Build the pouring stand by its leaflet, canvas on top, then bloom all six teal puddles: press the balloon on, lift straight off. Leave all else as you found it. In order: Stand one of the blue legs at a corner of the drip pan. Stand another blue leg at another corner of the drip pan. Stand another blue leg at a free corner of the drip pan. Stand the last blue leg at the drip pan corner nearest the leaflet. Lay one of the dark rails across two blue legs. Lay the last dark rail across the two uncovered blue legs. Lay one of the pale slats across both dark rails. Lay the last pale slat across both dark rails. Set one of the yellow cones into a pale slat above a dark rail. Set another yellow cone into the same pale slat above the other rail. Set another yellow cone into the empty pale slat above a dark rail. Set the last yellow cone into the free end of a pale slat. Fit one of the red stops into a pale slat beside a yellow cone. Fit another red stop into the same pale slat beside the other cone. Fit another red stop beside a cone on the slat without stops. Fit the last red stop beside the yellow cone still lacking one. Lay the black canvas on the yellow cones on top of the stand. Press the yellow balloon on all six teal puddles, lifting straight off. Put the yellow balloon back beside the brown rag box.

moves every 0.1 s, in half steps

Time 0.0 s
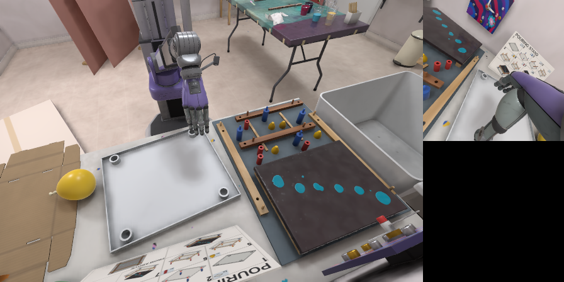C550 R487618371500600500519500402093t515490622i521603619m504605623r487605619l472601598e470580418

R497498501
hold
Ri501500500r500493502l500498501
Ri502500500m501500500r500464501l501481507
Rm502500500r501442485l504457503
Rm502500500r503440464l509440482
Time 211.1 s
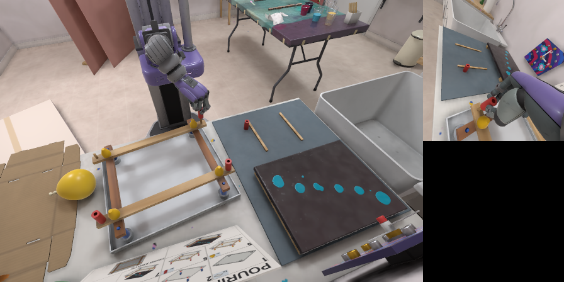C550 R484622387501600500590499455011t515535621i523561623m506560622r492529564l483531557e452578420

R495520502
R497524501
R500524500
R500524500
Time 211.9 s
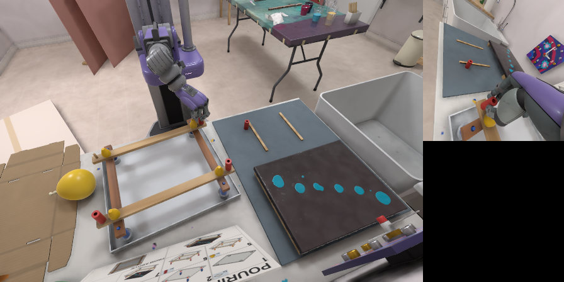C550 R484629387502600500589498455011t514535621i523561623m506560622r492529564l483531557e451586420

R495510497
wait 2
R497506501t501508497i499496499m500496498
Rt500499500i499500500m500500501r500500499
R497504501i500501500m500501500r500500501
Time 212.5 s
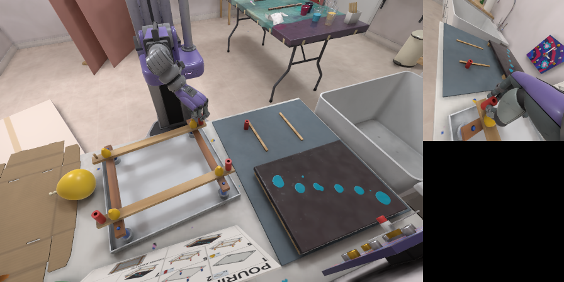C550 R484630387502600500589498455012t514535621i523562623m506561622r492529564l483531557e450586420

R497502501t500499500r499500500
R497498501i500501500m500501499r500500499
R497496501t500499500r500500499
R497492501t500495500i500505500m500505500r500500501
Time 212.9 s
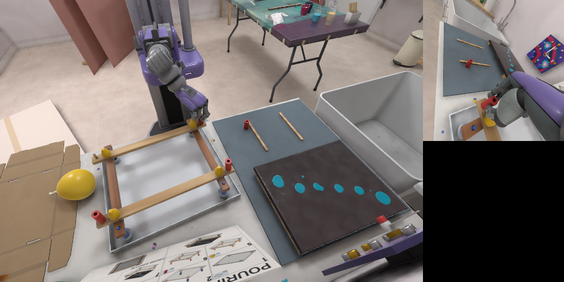C550 R483630387502600500589498455016t514533621i523565623m506563622r492529565l483531557e450586420

R499488502t500491500i500509499m500510500r499501506l500500502
R500480500t500489501i500513499m500512501l500500508
R500472500t501490501i500509500l500499508
R508458502500502500500i500504500r500501503l499501506
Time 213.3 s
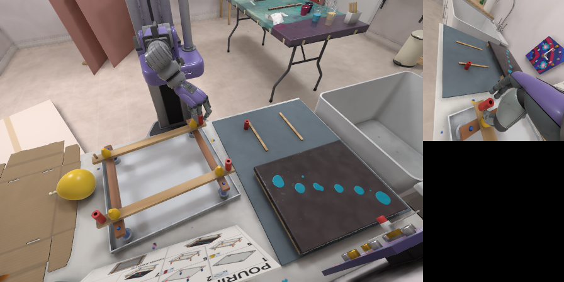C550 R484626387502600500589498455040t515521622i524577623m506575623r491530572l483530563e450583420

R520452505500506500500r500501503l500501504
R543460511500514500500i500499500r500501503
R565480517500520500500r500501503l500501502
R587506520500528500500r500501503l500501502
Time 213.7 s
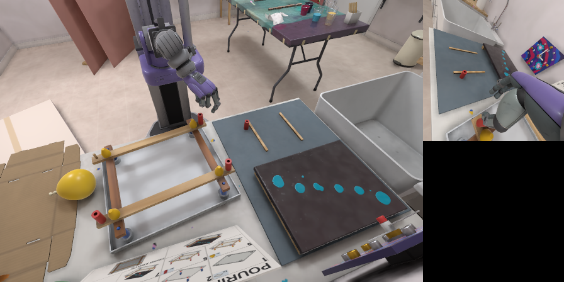C550 R492619389502600500585499448042t515519622i524576623m506575623r492531575l482531566e458577423

R600526522499532502500l500501502
R605538524500532500500r500500502l500501504
R605540524500532500500
R601544525498532499500l500500502
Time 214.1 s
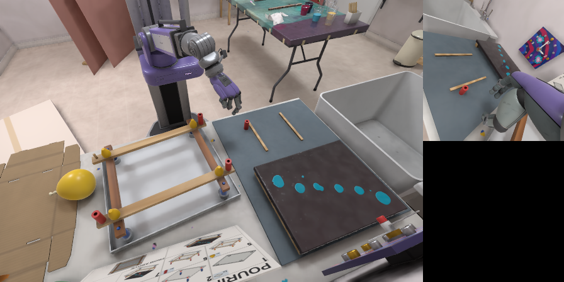C550 R515627394500600500570500428042t515519622i524576623m506575623r492531578l482532570e477582431

R597546523498532499500
R581550520500526500500
R562548513500520500500
R536542508500512500500
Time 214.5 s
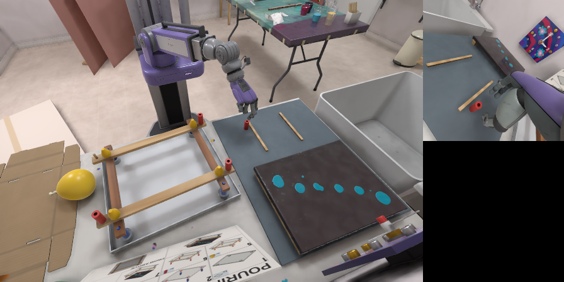C550 R530637398499600500557500418042t515519622i524576623m506575623r492531579l482532570e494590437

R517530506
R503514503
hold
hold
hold
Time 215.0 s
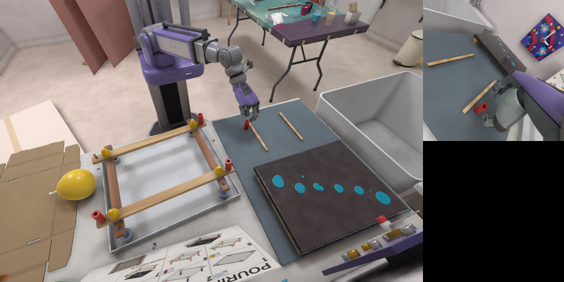C550 R532640399500600500556500417042t515519622i524576623m506575623r492531579l482532570e496593438

R498512499t500502500i500497500m501498500
R498528499501502498500t500505500i500493500m501494500
R498538499t500509500i500490500m500491500
R497538501t500511500i500489500m500489500
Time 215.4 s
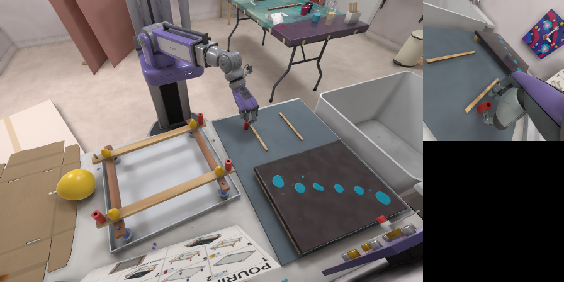C550 R532646399500600500555500417028t515526622i524568623m506568623r492531579l482532570e496597438

R497530501t500511500i500493500
R497522501t500504500i500494499m500494500
R498514499t500504500i500496499m500496500
Rt500503499i500499500m500498499r500500499
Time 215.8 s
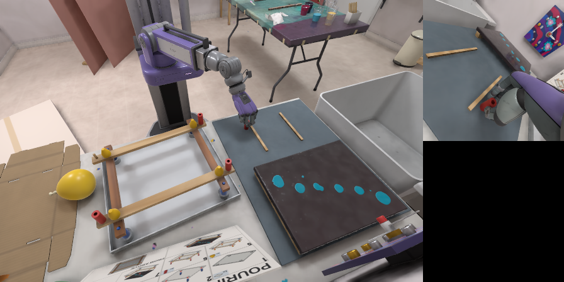C550 R532650399500600500555500417014t515532623i524561622m506561623r492531579l482532570e496602438

R498502499t501511496i499497500m500496498r500499497l501500498
Rt502518492i499493498m499493496r500499496l501499496
R497500501t502518493i498491498m499491496r500499496l502499496
R497496501i498489497m499490496r500499496l501499496
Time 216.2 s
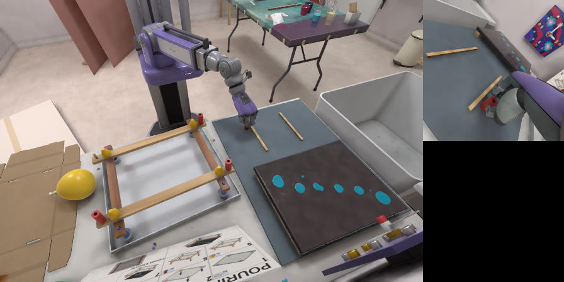C550 R532651399500600500555500417011t516536621i523562623m506561622r492530575l483531566e496602438

R496486500t501516494m500490496r500499496l501499496
R492472498r500499496l501499496
R481450493500502500500t501517493r500499496l501500496
R466432489500504500500r500499496l501500497
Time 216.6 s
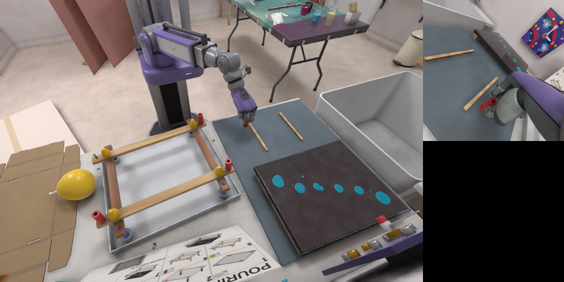C550 R529644398500600500554500416011t516535621i523560622m506560622r492529570l484530561e495598438

R445420481500506500500r500499496l500500497
R429416476500506500500r500499496
R418418473500508500500
R410422470500510500500r500500496l500501499
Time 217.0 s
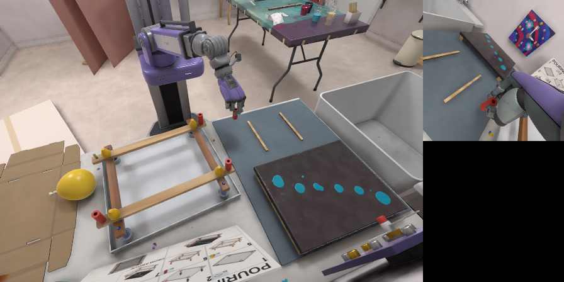C550 R516628393501600500550500414011t515535621i523560622m506560622r492528567l483530558e485585435

R405432467499510502500
R400440465499512502500
R395448465499512502500
R391456463500512500500
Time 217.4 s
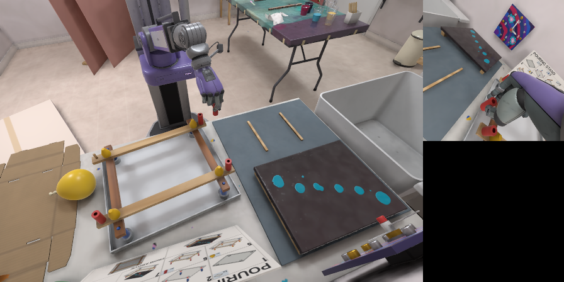C550 R496616385500600500543500410011t515535621i523560622m506560622r492528565l483531557e472575431

R390462462500512500500
R388468462500512500500
R388472462499512502500
R386474461499512502500
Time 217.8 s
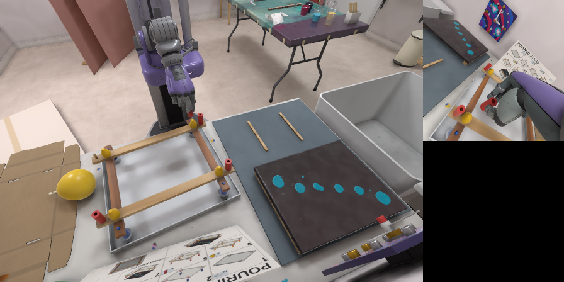C550 R474610377501600500536500407011t515535621i523560622m506560622r492528565l483531557e456570425

R386474461499514502500
R388476462499514502500
R386480461501512503500
R388480462501512503500
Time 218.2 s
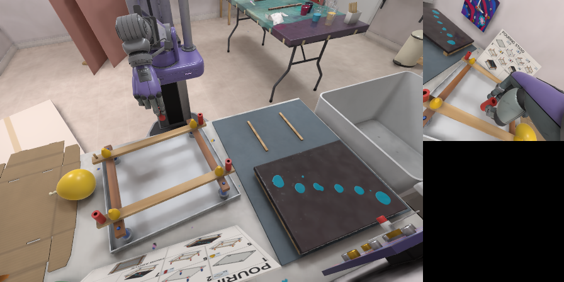C550 R454606370500600500529500404011t515535621i523560622m506560622r492528565l483531557e440566418

R386482461499512502500
R386486461499514502500
R386494461500514500500
R386502461499512502500
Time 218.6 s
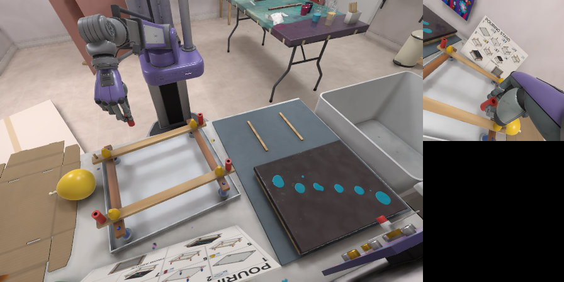C550 R429603360500600500519500402011t515535621i523560622m506560622r492528565l483531557e423563411

R388512462499512502500
R392524461499512502500
R396538463499512502500
R403548466499512502500
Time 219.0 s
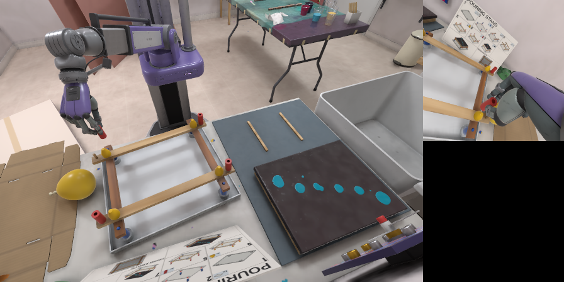C550 R407609352500600500511500401011t515535621i523560622m506560622r492528565l483531557e407566403

R420556474499510502500
R437556480500508500500
R462546487
R483532494
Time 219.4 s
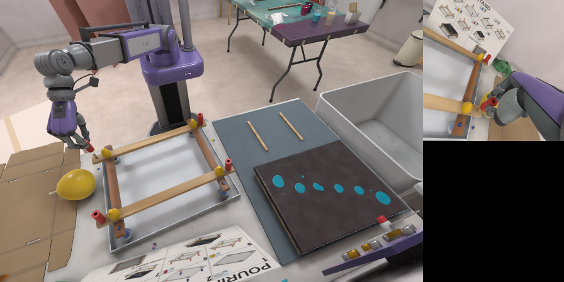C550 R396619348501600501507500400011t515535621i523560622m506560622r492528565l483531557e397575399

R496518500
hold
hold
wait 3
R502498501
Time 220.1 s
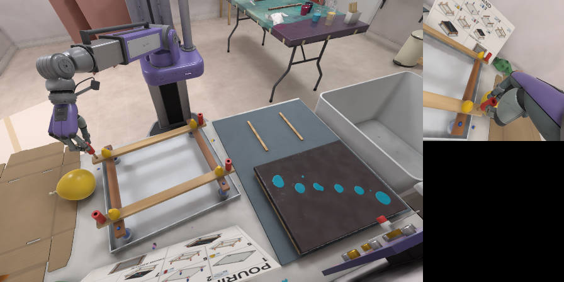C550 R396621348500600500507500400011t515535621i523560622m506560622r492528565l483531557e397577399

hold
hold
hold
Rt500517493m500492497r500501498l501500500
hold
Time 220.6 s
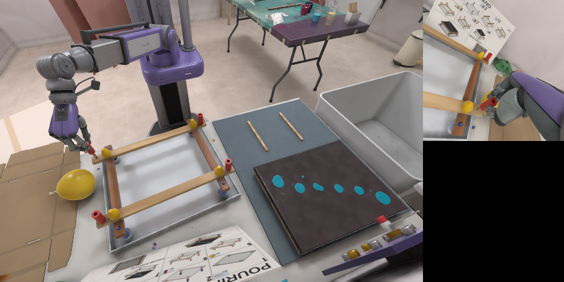C550 R396621348500600500507500400011t515535621i523560622m506560623r492528565l483531557e397577399

hold
R499504502496500500500
R499510502494500499500
R498520504
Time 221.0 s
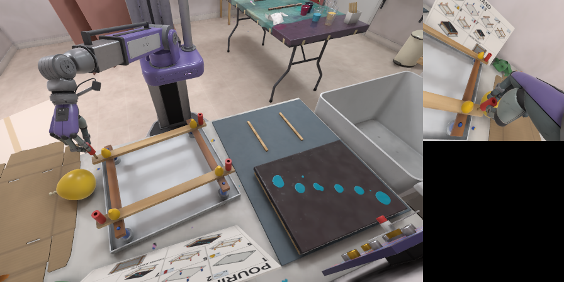C550 R396622348500600498507498400011t514535621i523560622m506561623r492529564l483531556e397578400

R499524502
R502526501t503516494m499490496
R502524501
R502524501
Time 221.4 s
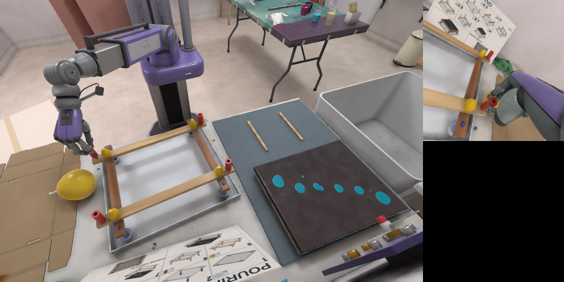C550 R396626348500600497507497400011t514535621i523560622m506560623r492529564l483531556e397582400

R501524503
R502520501
R504516502
hold
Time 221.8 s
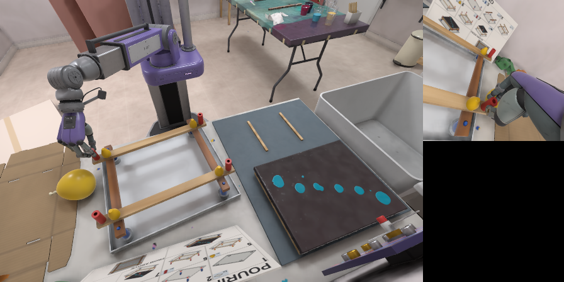C550 R397630348500600497507497400010t515535621i523560622m506560623r492529564l483531556e397585401

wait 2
Rt501508497i499495499m500495498
R499506502t500501500i500501500m500501500r500500501
R499504502t500499500r500500501
R499500502r500500499
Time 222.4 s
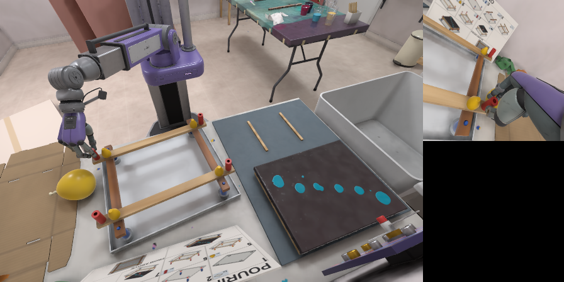C550 R397630348500600497507497400014t514533622i523562623m506562623r493529565l484531557e397585401

Rt500499500i500501500m500501500r500500499
R500496500t500499500i500501500
R500492500t500495500i500505500m500505500r499500500l500500501
R500488500t501492500i500512499m500510499r499500504l499500502
R499486502t501489500i500512500m501512500r499502509l499500508
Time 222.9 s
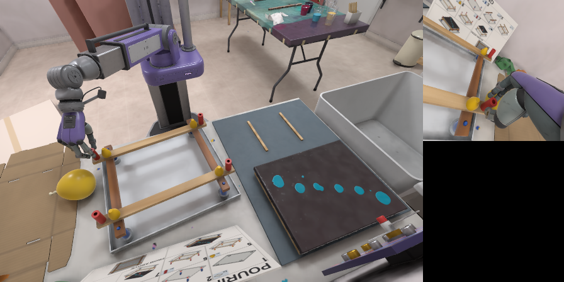C550 R397629348500600498507498400024t514529622i524567623m506567623r492529566l483531557e397584401

R499482502t501489500i500511500m501511500l500499508
R499468502t500492500i500505500r500502508l500501509
R502456501i500502500m500503500r500501503l500500505
R502450501r500501503
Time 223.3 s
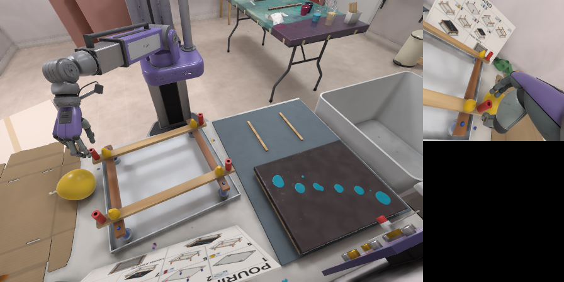C550 R396623348500600498507498400045t515518622i524577623m506578623r492531576l482531567e397580401

R502450501l500501502
R502462501l500501502
R502476501l500501502
R499490502l500501502
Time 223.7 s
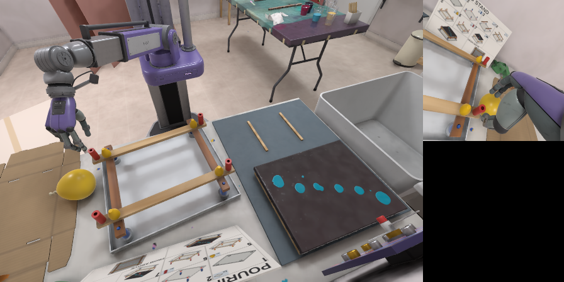C550 R397616348500600498507498400046t515517622i524577623m506578623r492532578l482532569e397573400

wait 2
R500498500
hold
Rt500499501i500503500
Rt500486503i500518498m500509500r499502506l500501502
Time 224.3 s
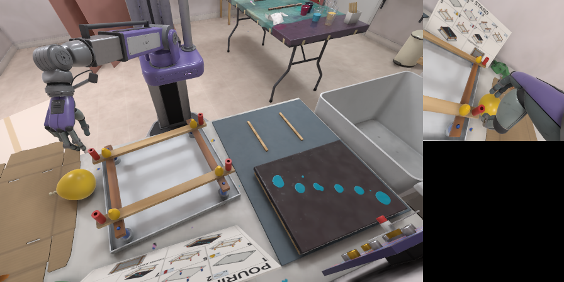C550 R397615348500600498507498400046t515517622i524577623m506578623r492532578l482532570e397573400

Rt500467499i499532492m499524497r497521527l497508516
Rt500455488i498541482m498540489r493559536l491536532
Rt498462482i498533480m498542482r496584520l487574518
Rt500477484i498519486m499527485r500573497l488578493
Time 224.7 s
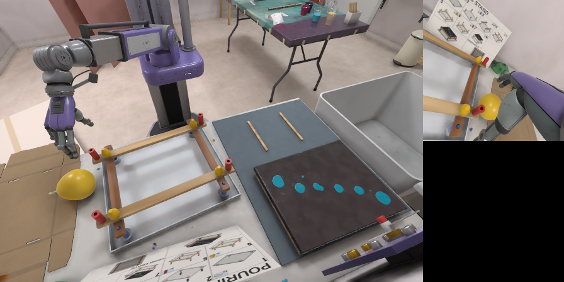C550 R397615348500600498507498400093t514472614i522621607m505617613r486586616l473569603e397573400

Rt501491491i499510491m499514490r502541487l494552478
Rt501497496m500506495r502516491l499522480
Rr500509494l501508490
Ri500501500 B501502500
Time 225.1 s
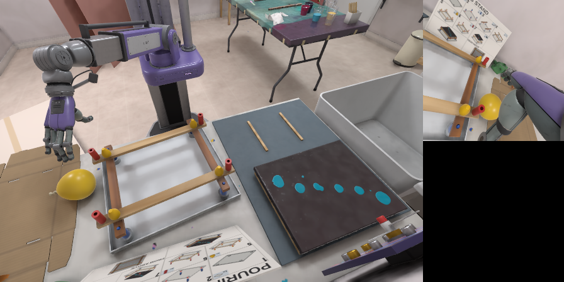C550 R397615348500600498507498400093t515463605i521630599m504632603r488629602l468622579e397573400

B502508500
B503516500
B505525500
B507533500
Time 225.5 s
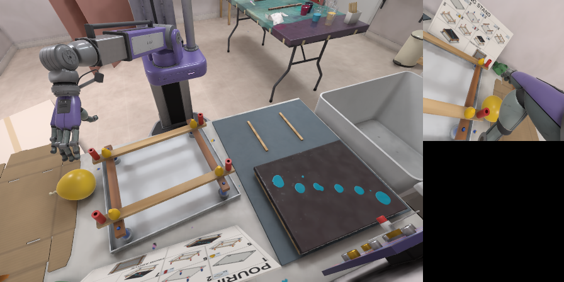C550 R402615349501600498507498400093t515463605i521631599m504632603r488632600l468624577e403573401

R504498502 B509541500
B510548500
B512555500
B513560500
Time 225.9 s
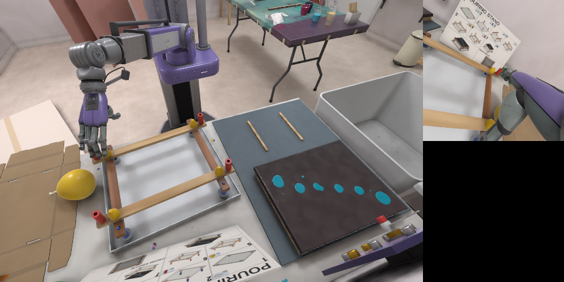C550 R422615351501600498507498400093t515463605i521631599m504632603r488632600l468624577e423573403

B514565500
B515568501
B515570501
B515572500
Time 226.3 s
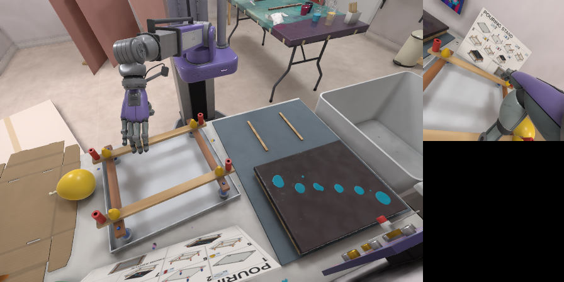C550 R447615354501600498507498400093t515463605i521631599m504632603r488632600l468624577e451573406

B515572500
B516572500
B516570500
B515568500
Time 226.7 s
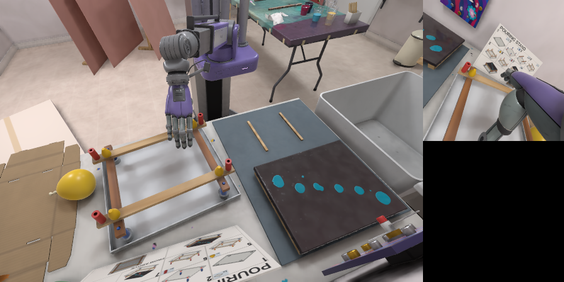C550 R477615357500600498507498400093t515463605i521631599m504632603r488632600l468624577e481573410

B513563500
B512558500
B511553500
B510547501
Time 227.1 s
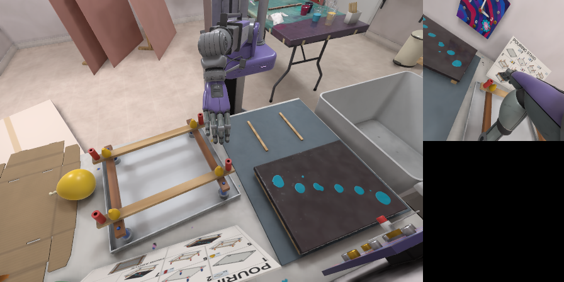C550 R506615361500600498507498400093t515463605i521631599m504632603r488632600l468624577e506573413

B509539501
B507530500
B505523500
B503514500
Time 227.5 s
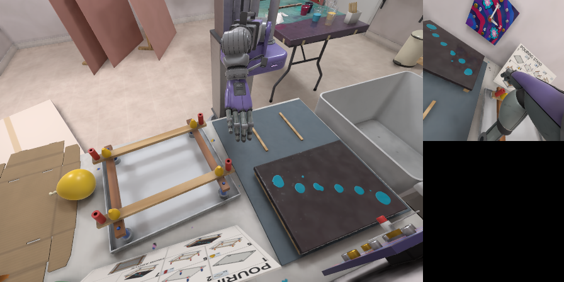C550 R520615362500600498507498400093t515463605i521631599m504632603r488632600l468624577e520573414

hold
hold
hold
hold
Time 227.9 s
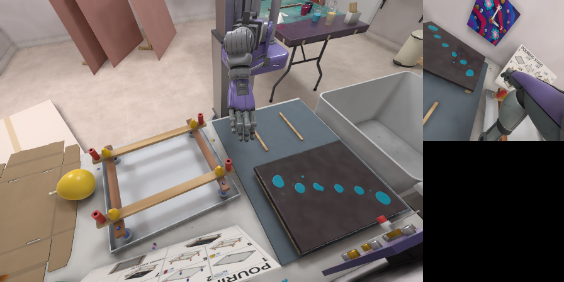C550 R521615362500600498507498400093t515463605i521631599m504632603r488632600l468624577e522573414

hold
R502500501501504498500t500501501i500496503m500498502r500497502l501498503
R502500501501508494500t500505503i500493506m500494505r500494505l502496506
R506502501501514487500t500509506i500490508m500491508r500491508l502493508
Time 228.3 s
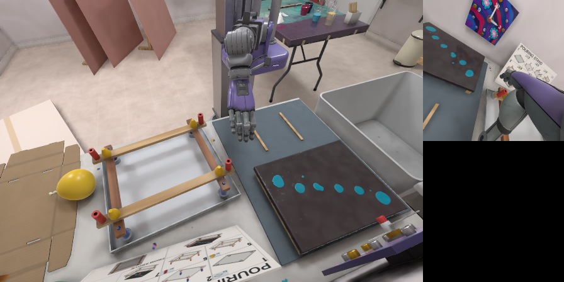C550 R522615362503600498503498400093t515466607i521626603m504628606r488628603l469621581e522573414

R509504500501520483500t500509509i500489509m500490509r500490509l502492509
R512506499504526478500t500512509i500489509m500489509r500489509l502491509
R512506499503528475500t500511506i500489508m500489508r500489508l501492507
R513508500504530473500t500511505i500489507m500489507r500489507l501492507
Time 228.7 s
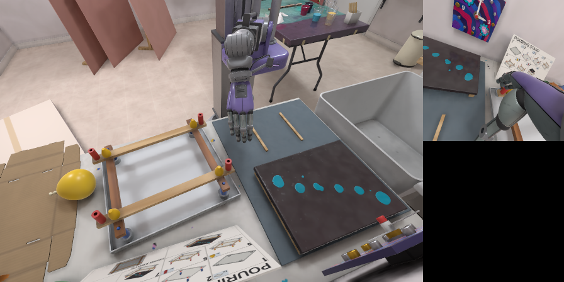C550 R525617362518598498486501401093t515479617i521612614m504615617r488614615l471610592e522574414

R513508500504532473500i500489506m500489507r500489506l500492507
R513508500504532473500i500490505m500489505r500489504l500491506
R513508500503532475500t500502501i500490504m500489503r500489502l500491505
R515510500505530476500t500504502i500490503m500489500r500490500l501492505
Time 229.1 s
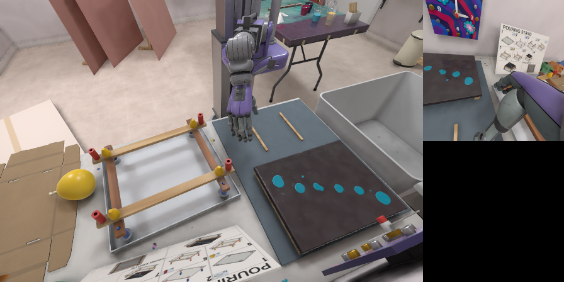C550 R528619362535593495465509407093t515486620i521599621m504601623r488600620l472599599e523577415

R515510500505532474500t500508502i500491502m500489500r500490500
R514510502505532474500t500510501i500491502m500489500r500490500
R514510502505532476500t500510500i500490501m500490500r500490500l500497502
R515510500505530476500t500509500i500490501m499489500r500489500l500494502
